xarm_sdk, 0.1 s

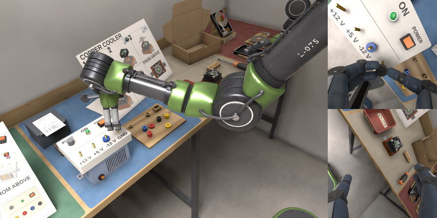R 491 -79 172, 57 14 -81, 80 -30 51, 126, tips 0 -75 146, 12 74 147, -12 74 147. L 554 525 149, -7 4 -100, 86 -50 -8, 14, tips 0 16 129, 12 -14 130, -12 -16 131. Base. Camera -64 722 703, 66 -41 -63, -57 -82 -7
right.set_servo_cartesian([490.6, -79.2, 172.1, 147.6, -16.7, 79.8])
right.set_gripper_position(850)
right.move_thumb(0.0, -74.9, 145.6)
right.move_index(11.5, 73.7, 146.7)
right.move_middle(-11.5, 73.7, 146.7)
left.set_servo_cartesian([553.7, 524.7, 149.5, -175.4, -0.3, 60.0])
left.set_gripper_position(96)
left.move_thumb(0.0, 16.3, 129.1)
left.move_index(11.5, -14.0, 130.0)
left.move_middle(-11.5, -16.1, 130.9)
base.move(0.0, 0.0, 0.0)

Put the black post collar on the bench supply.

right.set_servo_cartesian([490.6, -79.2, 172.0, 147.6, -16.7, 79.8])
right.move_index(11.5, 73.6, 146.8)
right.move_middle(-11.5, 73.6, 146.8)
left.set_servo_cartesian([554.0, 524.9, 148.3, -176.3, 0.2, 60.0])
left.set_gripper_position(0)
left.move_thumb(0.0, 13.1, 127.6)
left.move_index(11.5, -12.0, 129.1)
left.move_middle(-11.5, -11.4, 129.0)
base.move(0.2, 0.1, 0.0)
